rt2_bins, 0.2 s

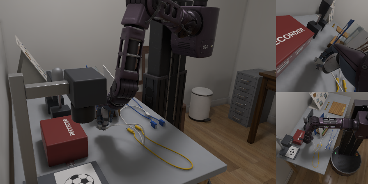R 55 -561 56, -6 -13 -99, -96 28 2, 16, tips 13 25 104, 18 54 105, 3 54 105, -10 48 103, -23 50 92. Base. Camera 634 -969 445, -66 67 -35, 70 72 4

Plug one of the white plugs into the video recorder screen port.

0 127 126 126 128 128 130 252 128 128 128 128 128 128 128 128 128 128 128 128 128 128 128 128 128 128
